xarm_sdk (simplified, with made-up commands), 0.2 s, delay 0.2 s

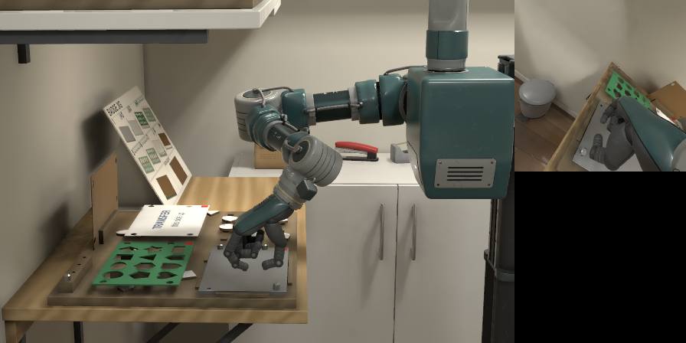R 397 145 58, 0 0 -100, 100 2 0, 11, tips 18 29 107, 17 67 110, 7 44 74, -10 40 66, -21 40 59. Base. Camera 332 1579 571, 4 -97 -23, -100 -4 -1
arm.set_servo_cartesian([397.1, 144.8, 58.3, 179.9, -0.1, 91.1])
arm.set_gripper_position(100)
arm.move_thumb(17.6, 29.1, 106.5)
arm.move_index(17.1, 66.9, 109.9)
arm.move_middle(6.6, 44.0, 74.1)
arm.move_ring(-9.7, 40.5, 65.7)
arm.move_little(-21.1, 39.5, 59.1)
base.move(0.0, 0.0, 0.0)

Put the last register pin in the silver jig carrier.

arm.set_servo_cartesian([516.5, 143.3, 64.5, 180.1, -0.2, 94.4])
arm.set_gripper_position(93)
arm.move_thumb(17.6, 29.3, 106.6)
arm.move_index(17.4, 65.0, 108.3)
arm.move_middle(6.6, 44.0, 74.2)
arm.move_ring(-9.8, 40.4, 65.7)
arm.move_little(-20.9, 39.5, 59.2)
base.move(0.1, 0.0, 0.0)
